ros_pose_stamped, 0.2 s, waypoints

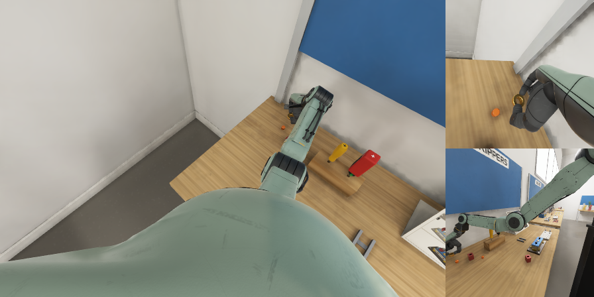R 794 -142 43, -5 -1 -100, 98 18 -5, 15, tips 23 32 130, 24 77 131, 8 53 77, -13 50 68. Base. Camera 96 16 838, 49 12 -86, 24 -97 0
pose: {position: {x: 0.7937, y: -0.1425, z: 0.0431}, orientation: {x: -0.639, y: -0.769, z: 0.018, w: 0.015}}
gripper: {position: 0.0146}
thumb: {thumb_x: 0.0227, thumb_y: 0.0316, thumb_z: 0.1300}
index: {index_x: 0.0239, index_y: 0.0772, index_z: 0.1312}
middle: {middle_x: 0.0080, middle_y: 0.0534, middle_z: 0.0765}
ring: {ring_x: -0.0135, ring_y: 0.0504, ring_z: 0.0684}
base: {forward: 0.0000, left: 0.0000, turn_left: 0.000}

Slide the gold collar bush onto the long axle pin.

pose: {position: {x: 0.7697, y: -0.1457, z: 0.0575}, orientation: {x: -0.649, y: -0.760, z: 0.020, w: 0.017}}
gripper: {position: 0.0000}
thumb: {thumb_x: 0.0233, thumb_y: 0.0393, thumb_z: 0.1253}
index: {index_x: 0.0254, index_y: 0.0667, index_z: 0.1267}
middle: {middle_x: 0.0080, middle_y: 0.0536, middle_z: 0.0760}
ring: {ring_x: -0.0135, ring_y: 0.0510, ring_z: 0.0673}
